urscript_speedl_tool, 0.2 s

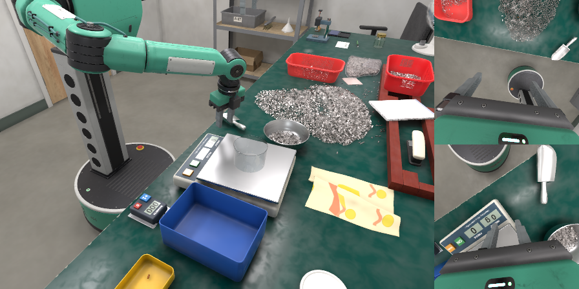R 24 530 825, -8 99 10, 76 -1 65, 38. L 134 290 1336, 0 100 0, -48 0 -88, 110. Camera 648, 0 61 80, 100 0 0

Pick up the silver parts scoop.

speedl(in_tool([0.061, 0.248, 0.063, -0.02, 0.19, 0.23]), a=5) # right
rq_move(160) # right
speedl(in_tool([0.000, 0.000, 0.000, 0.00, 0.00, 0.00]), a=5) # left
rq_move(0) # left
